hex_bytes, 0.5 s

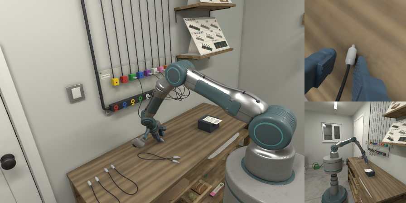R -14 688 1097, 24 88 41, -47 48 -74, 30. Base. Camera 716, -3 35 94, 100 9 0

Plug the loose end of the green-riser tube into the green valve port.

7FC7F7861800800800ABE800800800
